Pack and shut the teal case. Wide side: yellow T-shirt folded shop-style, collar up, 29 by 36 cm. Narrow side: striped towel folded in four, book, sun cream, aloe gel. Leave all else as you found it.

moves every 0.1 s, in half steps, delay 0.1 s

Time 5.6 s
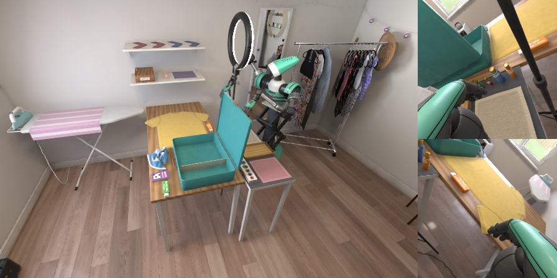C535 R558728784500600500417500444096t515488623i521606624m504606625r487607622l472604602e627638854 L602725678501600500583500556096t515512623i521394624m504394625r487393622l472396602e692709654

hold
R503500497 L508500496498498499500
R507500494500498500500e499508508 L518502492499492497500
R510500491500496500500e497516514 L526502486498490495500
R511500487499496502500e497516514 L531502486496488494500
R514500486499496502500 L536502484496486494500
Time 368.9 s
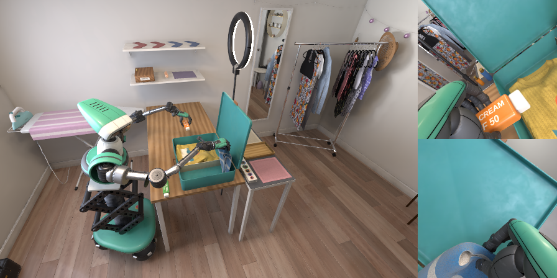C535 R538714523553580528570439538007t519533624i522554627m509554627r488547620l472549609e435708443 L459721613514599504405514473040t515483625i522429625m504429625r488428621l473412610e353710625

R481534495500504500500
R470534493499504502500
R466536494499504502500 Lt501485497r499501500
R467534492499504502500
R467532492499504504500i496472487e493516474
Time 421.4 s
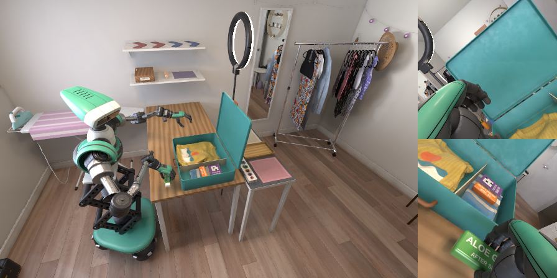C535 R437751487500600500597500524040t515517625i521572625m504572625r488571622l472570609e401704395 L464696575549586512416550480053t515487624i521419625m504419625r487419621l473417609e361706612

R528454517
R533462521e528492523
R535474521
R540484524
R543492527
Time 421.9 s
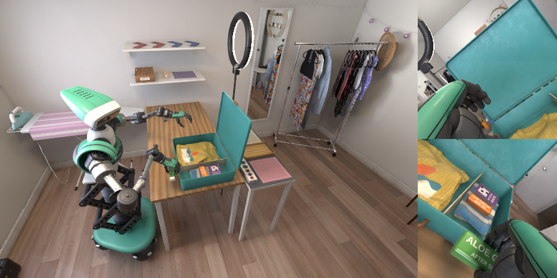C535 R445742493500600500597500524040t515517625i521572625m504572625r488571622l472570609e407703401 L464696575549586512416550480053t515487624i521419625m504419625r487419621l473417609e361706612

R548494531
R550494531500498500500
R553494530
R551496530501498498500
R549498529
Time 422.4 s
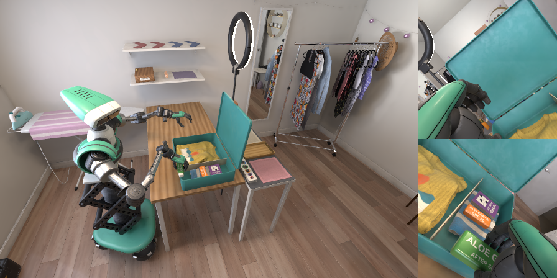C535 R459741501500600500597501525040t515517625i521572625m504572625r488571622l472570609e413706411 L464696575549586512416550480053t515487624i521419625m504419625r487419621l473417609e361706612

R548500526
R549508524
R550516525
R549526524e513502533
R545534521
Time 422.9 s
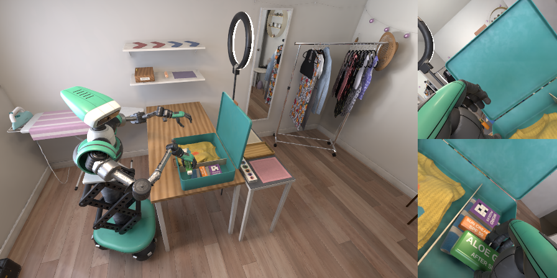C535 R473744508500600500597500526040t515517625i521572625m504572625r488571622l472570609e418707421 L464696575549586512416550480053t515487624i521419625m504419625r487419621l473417609e361706612

R536540518
R527544512
R519546507
R511548504502500501500
R507552503t500516497m501497499l499499500
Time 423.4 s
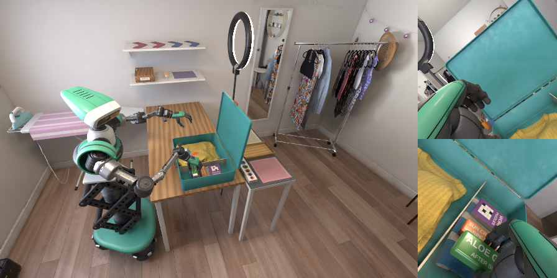C535 R481756512500600500597500526040t515517625i521572625m504572625r488571622l472570609e419710428 L464696575549586512416550480053t515487624i521419625m504419625r487419621l473417609e361706612

R506554502
R501548503
R500536500
R500520500
hold
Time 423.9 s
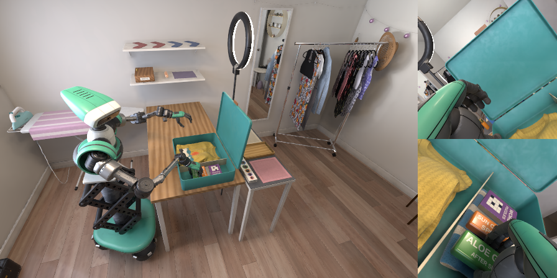C535 R482768513500600500597500526040t515517625i521572625m504571625r488571622l472570609e417715430 L464696575549586512416550480053t515487624i521419625m504419625r487419621l473417609e361706612

hold
hold
Rt500512498i499495499m500498500r500498500l501499500
R499502497t500504500i500498500m500499500r500499500
R499500497t500499500i500501500m500501500r500501500l500501500
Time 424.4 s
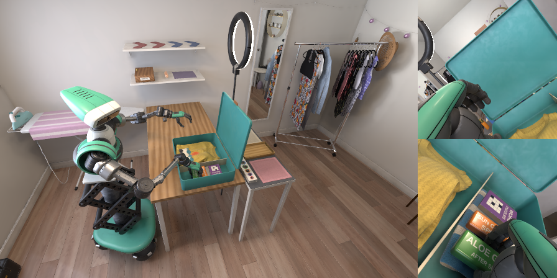C535 R482768513501600500597499526040t515517625i521572625m504572625r487571622l472570609e417715430 L464696575549586512416550480053t515487624i521419625m504419625r487419621l473417609e361707612

R500498500t500499500i500501500m500502500l499502500
Rt500499500i500502500m500503500r500502500l499503500
R500496500t500498500i500503500m500503500r500503500l500503500
Rt500495500i500506500m500506500r500507500l500507500
Rt500498500r500507500l500510500
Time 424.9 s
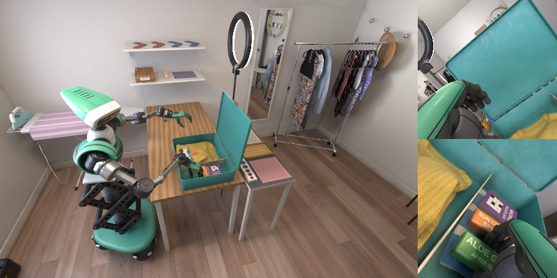C535 R482768513500600500597500526046t515514625i521575626m504575625r487574622l472573609e417715430 L464696575549586512416550480053t515487624i521419625m504419625r487419621l473417609e361707612

R500498500l500508500
Rt500502500
Rm500501500l501501500
R500496500m500502500
R498484499e505488498
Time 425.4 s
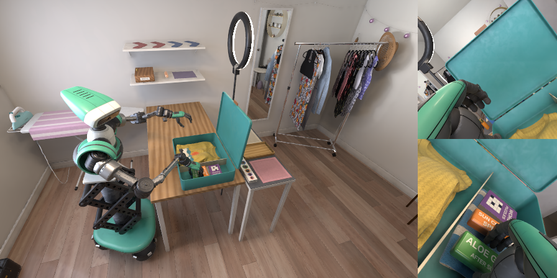C535 R482767512500600500597500526051t515514625i521579626m504579625r487580622l472582609e417715430 L464696575549586512416550480053t515487624i521419625m504419625r487419621l473417609e361707612

R498468499
R498450499
R496440499m500499500
R496434494
R495434492500498500500
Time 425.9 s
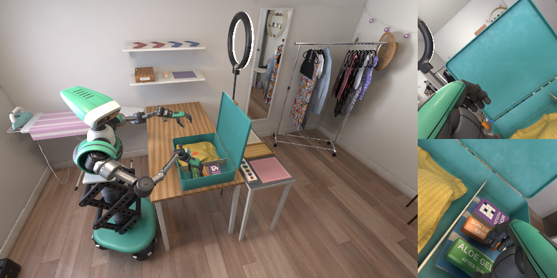C535 R482756512500600500597500526051t515514625i521579626m504580625r487580622l473582609e419711429 L464696575549586512416550480053t515487624i521419625m504419625r487419621l473417609e360706612

R494434487
R493436485500498500500
R490436486e506470485
R491436484499498502500
R491436484499496502500
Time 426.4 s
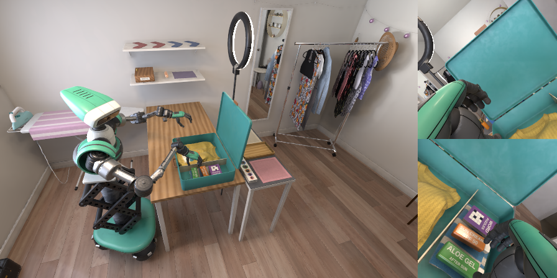C535 R480738509500600501596499527051t515514625i521579626m504580625r487580622l473582609e420705425 L464696575549586512416550480053t515487624i521419625m504419625r487419621l473417609e360706612

R491438484499496504500
R491436484498496506500
R490438481498496506500
R489438479498494506500
R489440479497494507500
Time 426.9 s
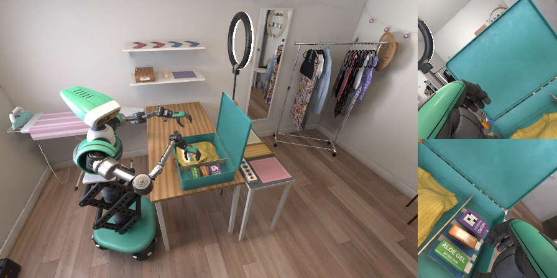C535 R477721504497600499595504531051t515514625i521579626m504580625r487580622l473582609e421698422 L464697575549586512416550480053t515487624i521419625m504419625r487419621l473417609e360706612

R489450483497496507500
R492462486498496506500
R496480492
hold
hold
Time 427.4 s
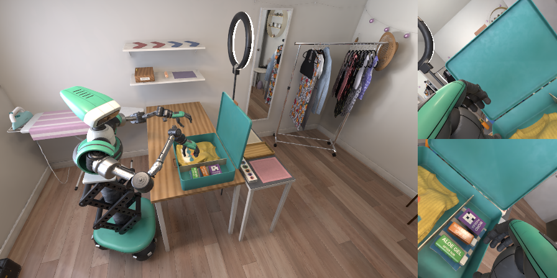C535 R475711500492600497594508534051t515514625i521579626m504580625r487580622l473582609e422693421 L464696575549586512416550480053t515487624i521419625m504419625r487419621l473417609e360706612

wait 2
L509510493499500504500t500497500i500503500m500503500r500503500l500502500
L520524486497500507500t500498500i500501500m500501500r500505500l500504500
L531538480498502512500t501493499i500504500m500502499r500504500l500504500
L538546478497502514500t500497500m500503500
L539550476495502513500t500496500m500502500
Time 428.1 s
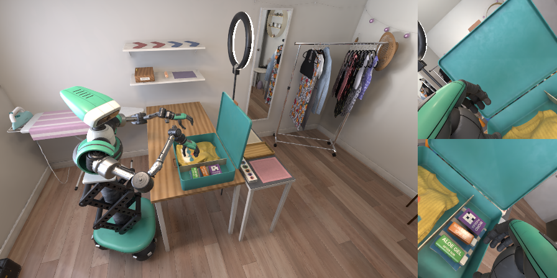C535 R475711500492600497594508534051t515514625i521579626m504580625r487580622l473582609e422693421 L468702572544589511413545480048t515484624i521421625m504421625r487423621l473420609e364707609

L537550475496502511500t500501500
L537552475498502512500t500501500m500501500
L536554477498502512500
L534554478498502512500
L533556480498502510500
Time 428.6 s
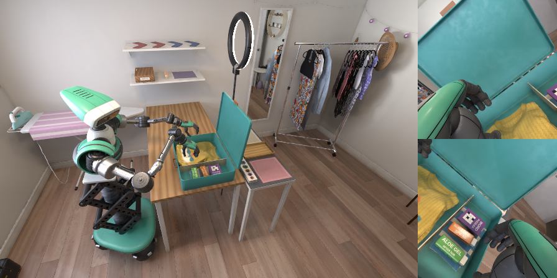C535 R475711500492600497594508534051t515514625i521579626m504580625r487580622l473582609e422693421 L478716566533594507408533480044t515483624i521424625m504424625r487423621l473421609e372710601

L533556480497502509500
L530556481497500509500
L530556483499500508500
L530556483499502508500
L530558483497502507500
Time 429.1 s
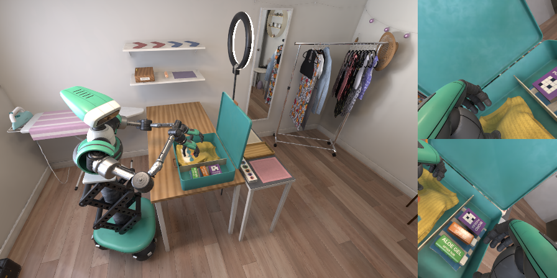C535 R475711500492600497594508534051t515514625i521579626m504580625r487580622l473582609e422693421 L486732560523597505405523480044t515483624i521424625m504424625r487423621l473421609e378712592

L532558484497502507500
L531560486499502508500
L529560485500502506500
L524562488499502504500
L518562492499500504500
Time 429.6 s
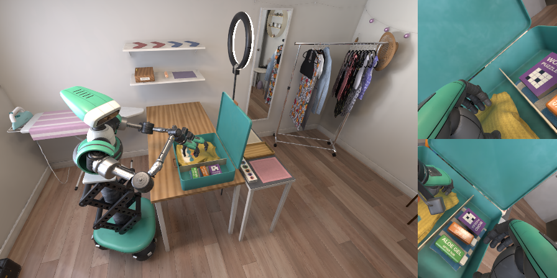C535 R475711500492600497594508534051t515514625i521579626m504580625r487580622l473582609e422693421 L494749556515599503403515482044t515483624i521424625m504424625r487423621l473421609e384713581

L508564496e505508481
L503562499
L500554500
L500540500
L499522502
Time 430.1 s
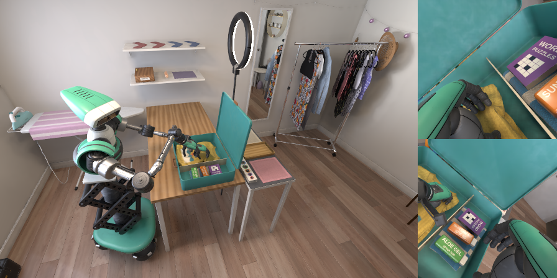C535 R475711500492600497594508534051t515514625i521579626m504580625r487580622l473582609e422693421 L497766555513599502402513482044t515483624i521424625m504424625r487423621l473421609e385716575

L498506499
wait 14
Lt500500501
hold
hold
hold
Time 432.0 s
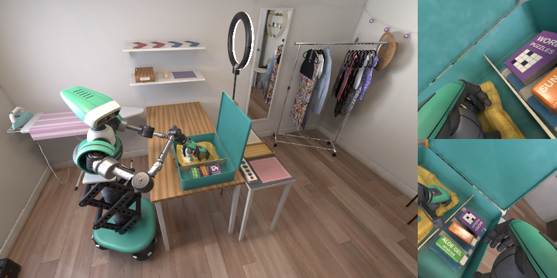C535 R475711500492600497594508534051t515514625i521579626m504580625r487580622l473582609e422693421 L497769555513599502403513482044t515483625i521424625m504424625r487423621l473421609e385716574

hold
hold
Lt499500499
hold
hold
hold
Lt501500500
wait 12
L500506500499500502500
L500512500
L500510500500502504500
L500508500500500504500
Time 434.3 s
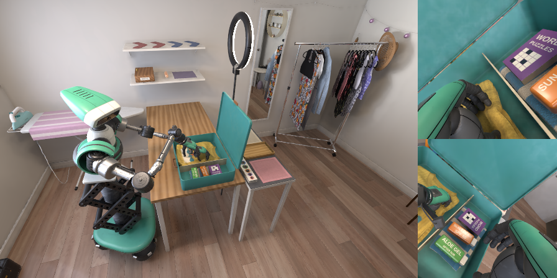C535 R475711500492600497594508534051t515514625i521579626m504580625r487580622l473582609e422693421 L497770555512599502402512482043t515482624i521424625m504424625r487423621l473421609e385716574

L502504501499500502500t500501500
hold
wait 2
Lm501499500
L498492499
L497474501
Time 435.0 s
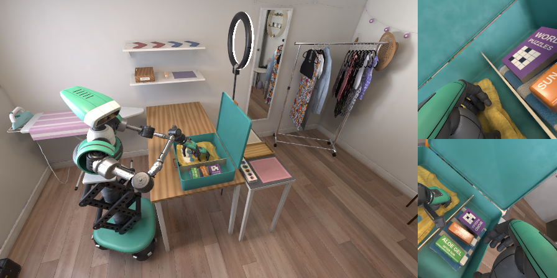C535 R475711500492600497594508534051t515514625i521579626m504580625r487580622l473582609e422693421 L497771555511599502402511483044t515482624i521424625m504424625r487423621l473421609e386716572

L499456502501500498500
L499440502502500494500
L493434502500500494500m499500500
L488434504500498494500
L481436506500498494500e489492536
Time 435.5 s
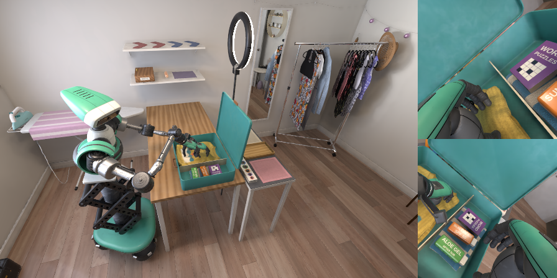C535 R475711500492600497594508534051t515514625i521579626m504580625r487580622l473582609e422693421 L496759555514599502402514483044t515483624i521424625m504423625r487423621l473421609e385715578

L473438509502498494500
L464440512502498494500
L458442514500498494500
L458444516500496494500
L458448516501496496500
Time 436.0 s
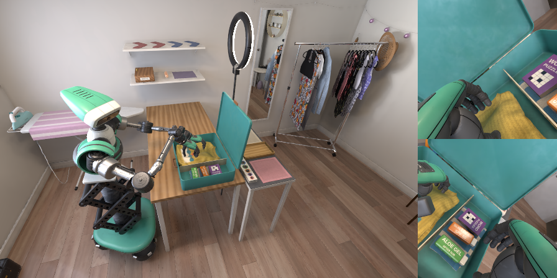C535 R475711500492600497594509534051t515514625i521579626m504580625r487580622l473582609e422693421 L488742558520598504404520481044t515483624i521424625m504423625r487423621l473421609e379714589

L458452516501498496500
L457452518501498496500
L454454519501498496500
L452456520501498496500e473490539
Re501494498 L451458522501498496500
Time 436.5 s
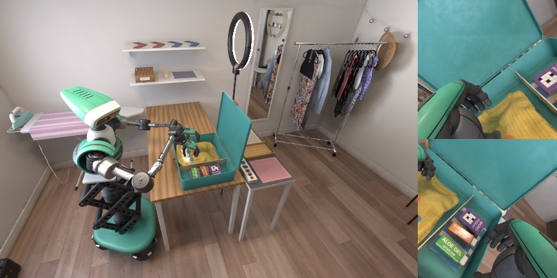C535 R475711500492600497594509534051t515514625i521579626m504580625r487580622l473582609e422693421 L477728563525597506406526478044t515483624i521424625m504423625r487423621l473421609e372714598

L450458524501500496500
L448460525499500497500
L445464527501498498500
L450468526501498498500
L458476521501498498500
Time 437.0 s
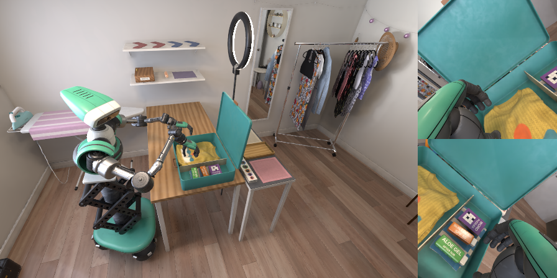C535 R475711500492600497594508534051t515514625i521579626m504580625r487580622l473582609e422693421 L463717569529595507407530477044t515483624i521424625m504423625r487423621l473421609e363711608

L474486514
L489494507
hold
hold
hold
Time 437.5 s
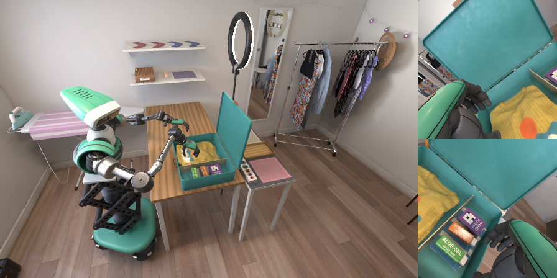C535 R475711500492600497594508534051t515514625i521579626m504580625r487580622l473582609e422693421 L457714573530595507408531476044t515483624i521424625m504423625r487423621l473421609e358710612

hold
B500504503
B501516513
B502530525
B503542534
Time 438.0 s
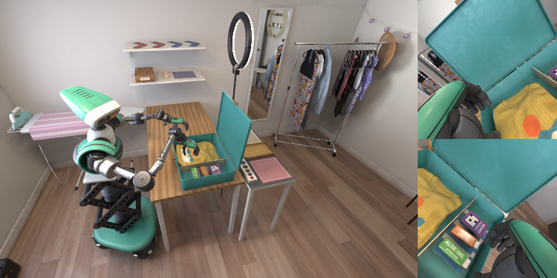C535 R475711506492600498593508536051t515514625i521579626m504580625r487580622l473582609e423693425 L454713578529595509408531474044t515483624i521424625m504423625r487423621l473421609e356710615

B503546537
B502542534
B501530525
B501514513
B501504509
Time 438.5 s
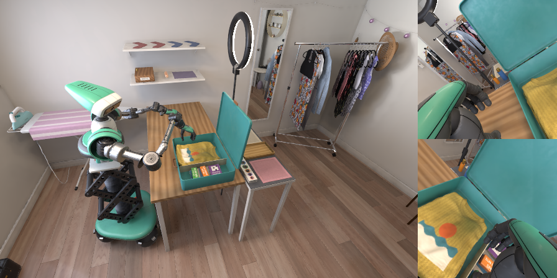C535 R466711547493600495588509547051t515514625i521579626m504580625r487580622l473582609e426693458 L438714616529595511412530463044t515483624i521424625m504423625r487423621l473421609e336710638

B503503518
B506509533
L498502512 B509515547
B511520559
B512522566
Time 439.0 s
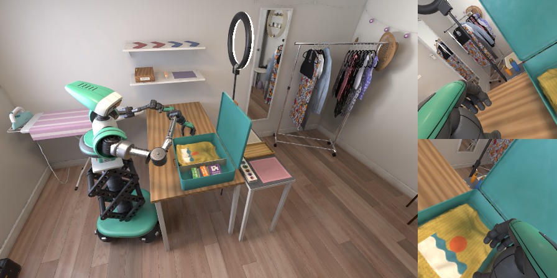C535 R464711566493600496582508557051t515514625i521579626m504580625r487580622l473582609e432693473 L428714632527595515417530454044t515483624i521424625m504423625r487423621l473421609e325710643

B512523570
B511522570
B511521568
B510519561
B509516551
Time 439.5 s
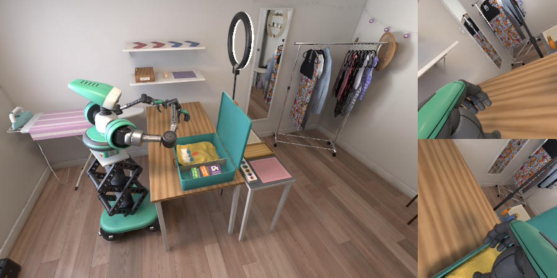C535 R447711615494600494564509576051t515514625i521579626m504580625r487580622l473582609e440693516 L395714669522595521432530434044t515483624i521424625m504423625r487423621l473421609e293710653

B507512538
B504507524
hold
hold
hold
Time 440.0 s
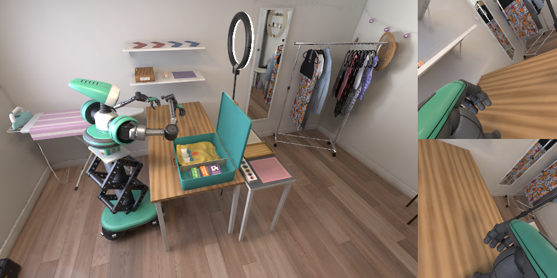C535 R438711633495600493556509582051t515514625i521579626m504580625r487580622l473582609e441693537 L380714681520595523439530427044t515483624i521424625m504423625r487423621l473421609e277710655

hold
hold
hold
hold
hold
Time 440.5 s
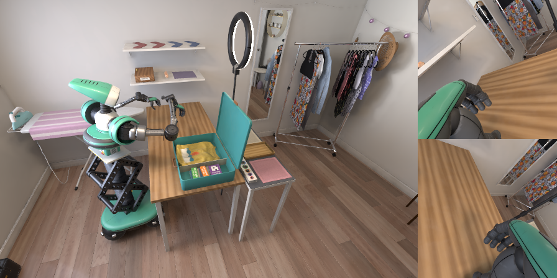C535 R438711632495600493556509582051t515514625i521579626m504580625r487580622l473582609e441693537 L381714681520595523439530427044t515483624i521424625m504423625r487423621l473421609e278710655

R511486487503504499500t500497500i500503500m500503500r500503500l500503500
R524470477506508496500t500494500i500506500m500506500r500506500
R534454466509510493500l500503500
R541446458510512491500l500502500
R547444454510514491500l500502500
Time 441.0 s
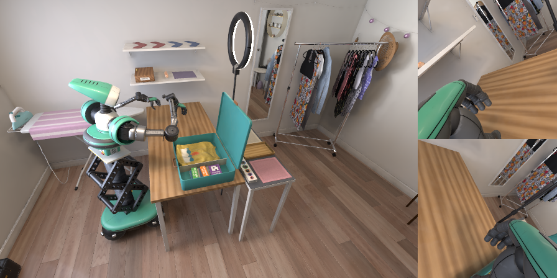C535 R444704627499600498562502579062t515509625i521585626m504585625r487585622l473586609e442691532 L381714681520595523438530427044t515483624i521424625m504423625r487423621l473421609e278710655

R549444454510514491500
R549446454510512491500l500501500
R549448454510512491500
R551448455510512491500
R551448455511512489500
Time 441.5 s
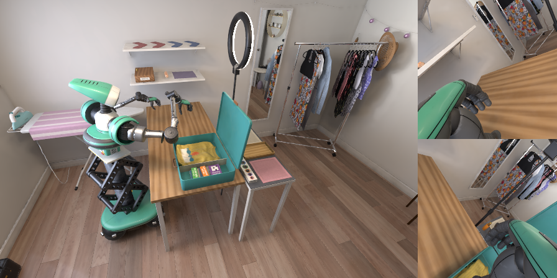C535 R458689615508599508570489570063t515508625i521585626m504586625r487586622l473588609e444687521 L381714680520595523439530427044t515483624i521424625m504423625r487423621l473421609e278710655

R551452455511514489500e499482461
R553454456509514488500e498482459
R555454456508512490500
R555454456508512490500
R555458456509512488500
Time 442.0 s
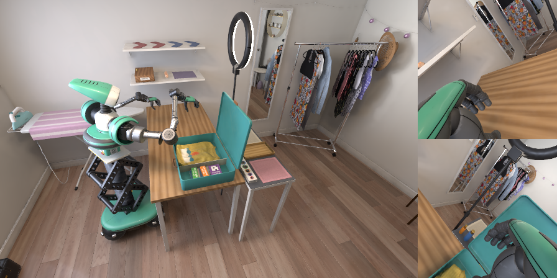C535 R473676603519597515577476560063t515508625i521585626m504586625r487586622l473588609e443683510 L381714680520595523439530427044t515483624i521424625m504423625r487423621l473421609e278710655

R555460456509512488500
R555460456507512488500
R557460457507512486500
R559462456507512486500
R559464456507510488500
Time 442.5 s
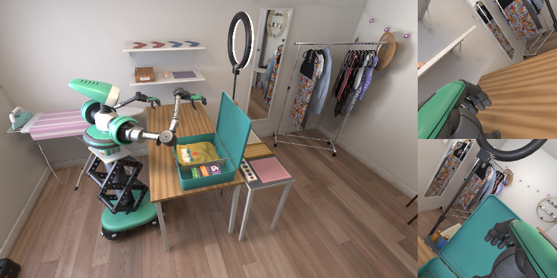C535 R489665591532593519579463549063t515508625i521585626m504586625r487586622l473588609e442681503 L381714680520595523439530427044t515483624i521424625m504423625r487423621l473421609e278710655

R561464457507510488500
R560464458507512486500
R563466457507512486500
R563468457507510486500
R563468457507510486500e496494488
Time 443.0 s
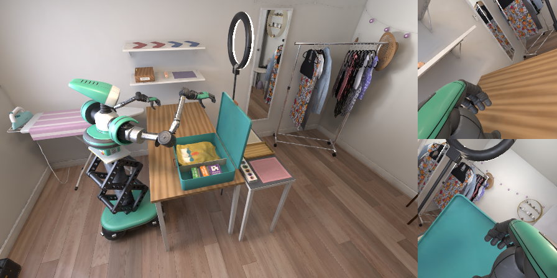C535 R507655579545587521578450538063t515508625i521585626m504586625r487586622l473588609e441680499 L381714680520595523439530427044t515483624i521424625m504423625r487423621l473421609e278710655

R565470458507512486500e497492490
R565470458506512485500
R564474460506510485500
R555478467505508487500
R542486473503508491500
